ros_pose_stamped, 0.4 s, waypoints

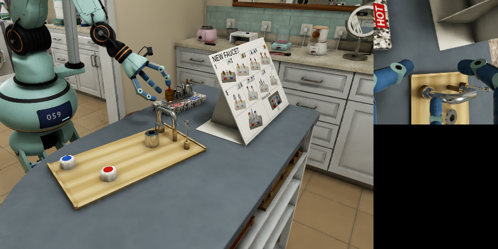R 507 158 972, 62 34 -70, 71 -62 33, 63, tips 0 -40 147, 34 20 146, -34 20 147. Camera 1140 -494 1292, -55 70 -45, 79 62 0
pose: {position: {x: 0.5072, y: 0.1580, z: 0.9724}, orientation: {x: -0.813, y: -0.436, z: -0.385, w: 0.006}}
gripper: {position: 0.0633}
thumb: {thumb_x: 0.0000, thumb_y: -0.0398, thumb_z: 0.1466}
index: {index_x: 0.0342, index_y: 0.0200, index_z: 0.1465}
middle: {middle_x: -0.0342, middle_y: 0.0200, middle_z: 0.1468}

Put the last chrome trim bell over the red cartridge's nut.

pose: {position: {x: 0.5748, y: 0.0284, z: 0.9164}, orientation: {x: -0.874, y: -0.306, z: -0.372, w: -0.067}}
gripper: {position: 0.0629}
thumb: {thumb_x: 0.0000, thumb_y: -0.0402, thumb_z: 0.1471}
index: {index_x: 0.0341, index_y: 0.0203, index_z: 0.1464}
middle: {middle_x: -0.0339, middle_y: 0.0199, middle_z: 0.1468}
